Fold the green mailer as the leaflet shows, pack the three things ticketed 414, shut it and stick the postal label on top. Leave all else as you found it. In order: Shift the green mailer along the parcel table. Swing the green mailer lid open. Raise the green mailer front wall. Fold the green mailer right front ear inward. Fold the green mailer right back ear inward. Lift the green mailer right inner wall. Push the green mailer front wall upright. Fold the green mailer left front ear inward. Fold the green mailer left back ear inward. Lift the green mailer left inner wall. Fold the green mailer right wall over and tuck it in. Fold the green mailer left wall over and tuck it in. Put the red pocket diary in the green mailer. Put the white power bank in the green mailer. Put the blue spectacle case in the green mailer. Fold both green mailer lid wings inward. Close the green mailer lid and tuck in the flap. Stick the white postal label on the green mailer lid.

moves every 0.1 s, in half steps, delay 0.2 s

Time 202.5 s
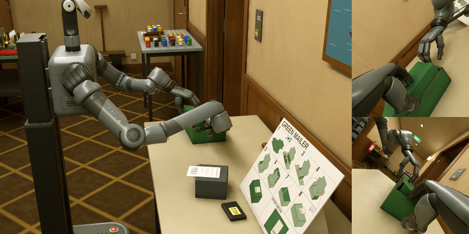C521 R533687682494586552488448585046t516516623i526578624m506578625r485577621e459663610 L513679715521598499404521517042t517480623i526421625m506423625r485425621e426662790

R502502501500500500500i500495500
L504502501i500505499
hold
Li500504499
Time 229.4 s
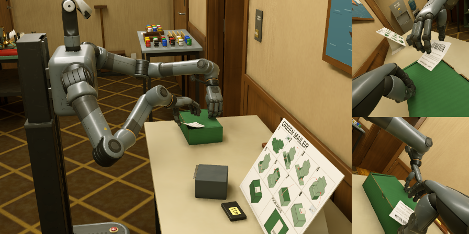C521 R511675694530593523573463557070t517499622i527585625m506585624r484585621e439669594 L539684719491600497474500597000t517456623i524446625m506451623r487449621e456641773

Rt500505500
hold
Rt500502501
Rt500501501
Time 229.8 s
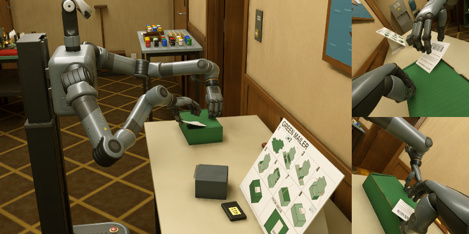C521 R511675694529593523573463557061t517508623i527585625m506585624r484585621e439669594 L539684719491600497474500597000t517456623i524446625m506451623r487449621e456641773

Rt500500501
hold
Rt500499500
Rt500499500
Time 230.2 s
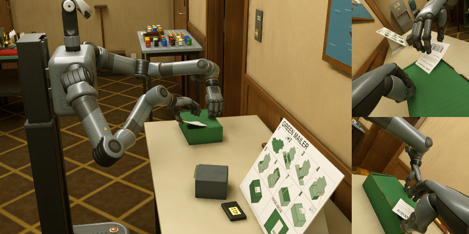C521 R511675694529593523573463557059t517509624i527585625m506585624r484585621e439669594 L539684719491600497474500597000t517456623i524446625m506451623r487449621e456641773

R502500501501500498500i500496500m500495501r500495500 L500498506
R501498498503500497500i499491500m500490501r501490500 L496472513
R497494497506500496500i499494500m500497500r501494500 L485454527
R493490496504500493500t500504500i500502500m500503500r500499499 L468456544
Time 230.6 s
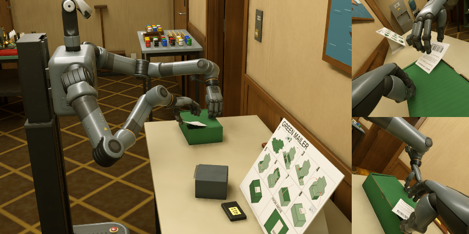C521 R511675694530593523573462557059t517508624i527584625m506584625r484584621e438669594 L539684720490600497474500597000t517456623i524446625m506450623r487449621e456641773

R493490496504500493500t500508499i500503499m500504499 L459470560
R497492497504500493500t500510499i500500499m500500499 L457478566
R499494497504500493500t500505500i500499500m500500499 L465484554e465496547
R497494497506500494500t500504500i500499500m500499500 L483492526
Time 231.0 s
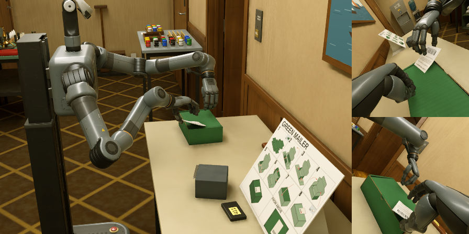C521 R511673693534590527571457556053t517512624i527581625m506582625r485578621e435670593 L533676728490600497474500597000t517456623i524446625m506450624r487449621e451641782

R496494494506500494500 Lt500498499i500502499m500501500
R497494495506500494500t501508499i499493499m500493500r500496500 L501500498
R497496497504500493500r501494500 L501500498500498500500t500499499i500501499m500501500
R496496499504500493500t500507499i500494500m500494500r501493500 Lt500498499m500500501
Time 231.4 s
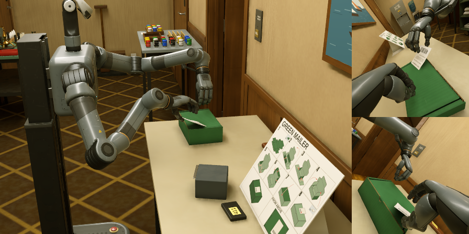C521 R510672693538587530569451554045t517518623i527579624m506581624r485579621e432671592 L528674736490599497474500597000t517456623i524445625m506450624r487449621e447640788

R497498497504500495500t500503500m500496500r501494500 L499500502500500500500m500499500
R499498497504500495500t500503500i500497500 Li500502500m500500499
R499498497504500495500
R499498497504500495500t500505499i500495499m500496499r500496500
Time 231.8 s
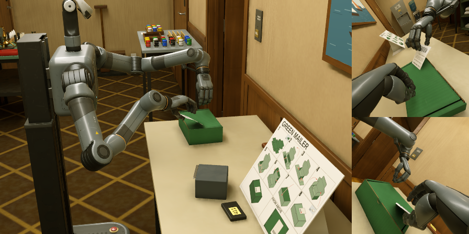C521 R510671692542584533567446552030t517526622i526572624m506573624r485571621e428672591 L528674736490599497473500596000t517457623i524445624m506450625r487449621e447640788

R497496497504500495500t500505499m500496500
R497498497504500495500i500496500m500496500r500496500
R497500497504498495500t500503500i500497500m500497500r500497500
R499500497504498495500t500503500i500497500m500497500r500497500
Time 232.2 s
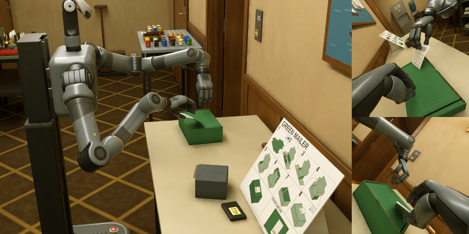C521 R509670692545582536564442550021t518530622i525568623m506569624r486567621e425673591 L528674735490599497473500596000t517457623i524445625m506450624r487449621e447640788

R499500497503500497500t500503500i500497500m500497500r500497500
Rt500503500i500497500m500497500r500497500 Lm500501500
R499498502t500503500i500497500m500497500r500497500
Rt500503500i500497500m500497500r500497500
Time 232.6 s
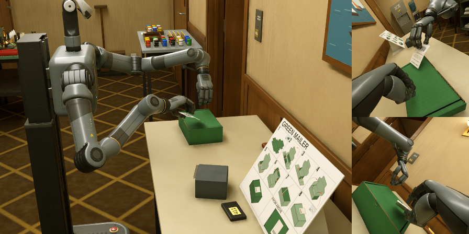C521 R509670691548579538562439549014t518534622i525564623m506565624r486563621e422674591 L528674735490599497473500596000t517457623i524445625m506450624r487449621e447640788

R504492501t500503500m500497500r500497500
R511478506t500503499i500497499m500497499r500497500
R516466508501500498500t500503499m500497500r500497500
R518462508i500498500
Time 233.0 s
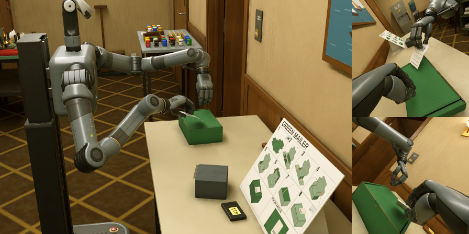C521 R509669691548579538562439549007t518538622i525560624m506561624r486560621e422674591 L528674735490599497473500596000t517457623i524445625m506450624r487449621e447640788

R520464511502502501500
R521470518502504501500t500502500i500498500m500499500
R525480527505510497500m500498500r500499500
R528494543512518496500t500503500i500498500r500498500
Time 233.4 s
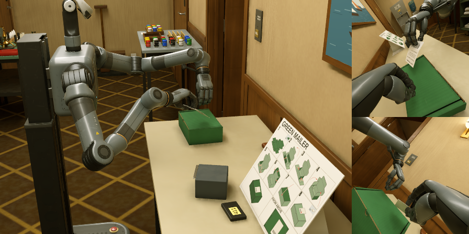C521 R513662693548579539562438548002t518540621i525558623m506559624r487557621e430673593 L528674735490599497473500596000t517457623i524445625m506450624r487449621e447640788

R530504554518524496500m500498499
R533510560518526496500t500503499i500497499m500498499r500498500
R533510560518528496500t500503499m500498499r500498500e483534606
R532510561519528494500m500498500e496520594
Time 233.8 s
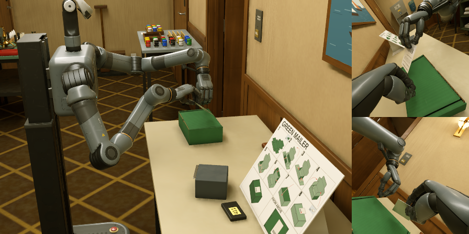C521 R520659702554575539566434535000t518542621i524557623m506557624r487555621e432680608 L528674735490599497473500596000t517457623i524445625m506450624r487449621e447640788

R524508548515522494500i500498500e506506563
R513506525e506502527
R503500505503502499500e503500505
Ri500497499
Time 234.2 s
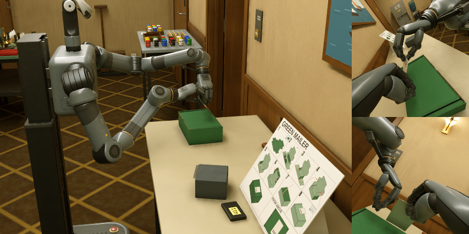C521 R526661714564568536569429514000t518542621i524556623m506556624r487553621e431685627 L528674736490599497473500596000t517457623i524445625m506450624r487449621e447640788

Rr500499500
hold
Rm500498499
R499498497
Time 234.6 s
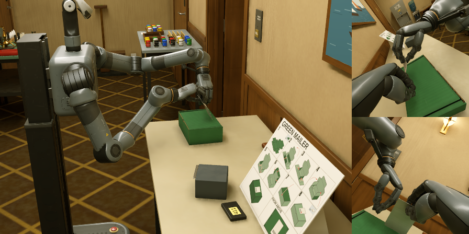C521 R527661715564567537568428512000t518542621i524556623m506556624r487553621e432685628 L528674735490599497473500596000t517457623i524445625m506450624r487449621e447640788

hold
hold
hold
R510512501
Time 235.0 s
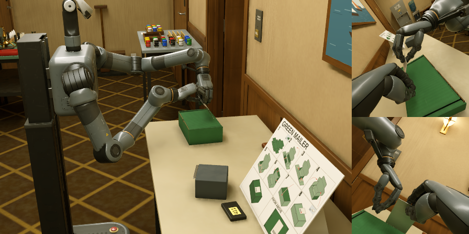C521 R527661714564567536568428512000t518542621i524556623m506556624r487552621e432685628 L528674735490599497473500596000t517457623i524445625m506450624r487449621e447640788

R514526503t501504499e509496492
R500532500499500504500e503498486
R480532496499500508500
R472532495497498509500t500504499
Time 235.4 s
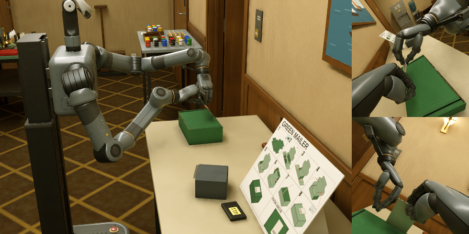C521 R528664715564567536568428512000t518542621i524556623m506556624r487552621e432685627 L528674735490599497473500596000t517457623i524445625m506450624r487449621e447640788

R470532496490496509500
R474536495487496508500 L501500498
R478538497487496506500 L501502496
R482540498485494506500m500498500 L503506492
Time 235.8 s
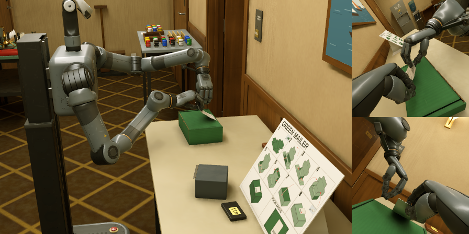C521 R523671714559573535573433516000t518542622i524556623m506556624r487552621e429685624 L528674735490599497473500596000t517457623i524445625m506450624r487449621e447640788

R485536499486494504500t500503499 L503508484
R492520499491496501500t500501500i500499500m500499500 L505512474
R500506500t500499500i500501500m500501499r500501500 L505514466
R504498501t500499500i500502500m500502500r500502500 L507516460
